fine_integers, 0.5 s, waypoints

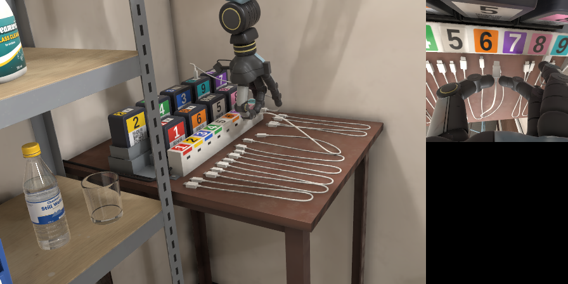R 636 -300 73, -4 -11 -99, -10 -99 11, 8, tips 0 -18 159, 30 94 176, 0 13 161, -30 96 176. Base. Camera 191 823 484, 43 -82 -37, -90 -43 -9
63552,-29954,7312,30250,-1589,-594,766,0,-1764,15919,3034,9369,17644,0,1332,16131,-3034,9561,17606,0,0,0

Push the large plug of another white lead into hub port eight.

66681,-30360,8555,30618,-1804,-1343,0,0,-564,15220,3034,9095,17731,0,-469,15031,-3034,9040,17732,11,-2,0
